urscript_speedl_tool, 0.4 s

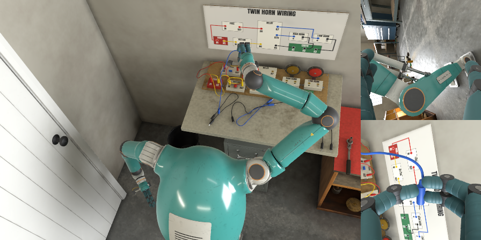R 91 1050 1061, -13 25 96, 20 -94 28, 4, tips 0 -11 129, 12 9 130, -12 10 130. L -478 1885 702, 40 38 -83, -21 93 32, 126, tips 0 75 145, 12 -74 147, -12 -74 147. Base. Camera 2340, -13 82 56, 99 16 0

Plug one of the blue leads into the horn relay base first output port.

speedl(in_tool([0.005, 0.127, -0.040, 0.00, 0.00, 0.00]), a=5) # right
rq_move(255) # right
set_thumb([0.000, 0.000, 0.000]) # right
set_index([0.000, 0.000, 0.000]) # right
set_middle([0.000, 0.000, 0.000]) # right
speedl(in_tool([0.000, 0.000, 0.000, 0.00, 0.00, 0.00]), a=5) # left
rq_move(0) # left
set_thumb([0.000, 0.000, 0.000]) # left
set_index([0.000, 0.000, 0.000]) # left
set_middle([0.000, 0.000, 0.000]) # left
set_base([0.000, 0.000, 0.000])
